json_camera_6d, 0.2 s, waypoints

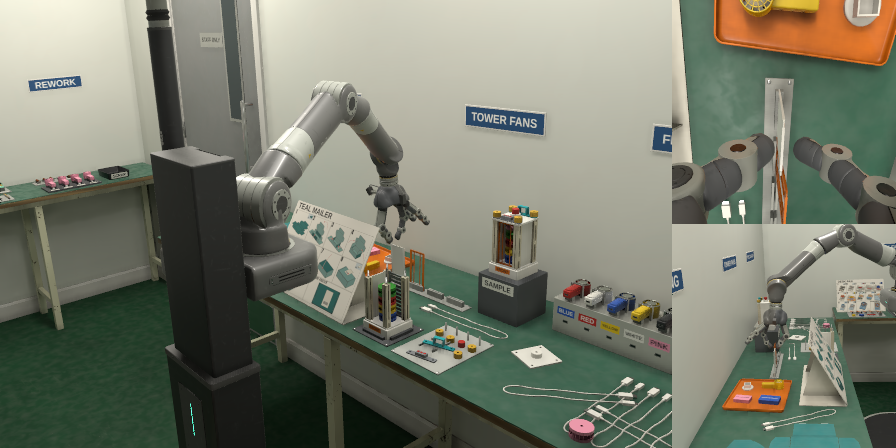R 187 36 2194, 11 93 36, 77 -31 57, 15, tips 0 -20 175, 30 124 157, 0 18 178, -30 124 157. Base. Camera 881, -4 -95 -31
{"arm": {"position": [0.187, 0.036, 2.194], "rotation": [-0.634, -0.211, 0.744, 0.766, -0.307, 0.565], "gripper": 0.015, "thumb": [0.000, -0.020, 0.175], "index": [0.030, 0.124, 0.157], "middle": [0.000, 0.018, 0.178], "ring": [-0.030, 0.124, 0.157]}, "base": [0.000, 0.000, 0.000]}

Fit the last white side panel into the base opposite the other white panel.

{"arm": {"position": [0.189, 0.040, 2.195], "rotation": [-0.633, -0.211, 0.744, 0.766, -0.307, 0.565], "gripper": 0.015, "thumb": [0.000, -0.020, 0.175], "index": [0.030, 0.124, 0.158], "middle": [0.000, 0.018, 0.178], "ring": [-0.030, 0.124, 0.157]}, "base": [0.000, 0.000, 0.000]}
